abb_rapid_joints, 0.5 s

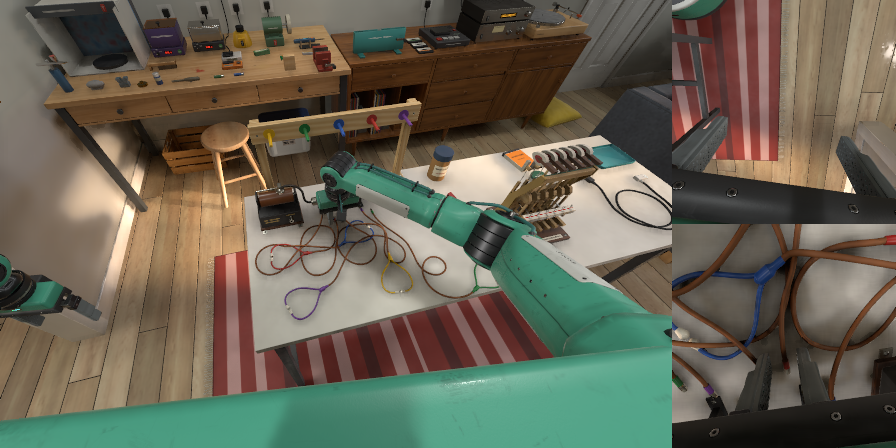R joints 56 16 -69 72 53 -85 41, 665 -61 25, 8 2 -100, -16 99 1, 26. L joints -20 71 8 107 68 -83 14, 407 561 76, 0 0 -100, 0 100 0, 110. Torso joints 701. Base. Head -6 52. Camera 130 -5 691, 61 -6 -79, -10 -99 0
T_ROB_R: MoveAbsJ [55.7,15.9,-68.9,72.2,52.8,-84.9,41.3], vmax, fine, tool0;
T_ROB_R: g_MoveTo 25.7;
T_ROB_L: MoveAbsJ [-20.4,70.5,8.0,107.1,68.5,-83.1,13.6], vmax, fine, tool0;
T_ROB_L: g_MoveTo 110.0;
Set_torso [701.3];
Set_base [0.0,0.0,0.0];
Set_head [-5.7,51.9];

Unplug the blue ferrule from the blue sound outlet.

T_ROB_R: MoveAbsJ [57.5,14.1,-70.2,76.0,46.8,-81.9,47.0], vmax, fine, tool0;
Set_head [-5.6,52.0];
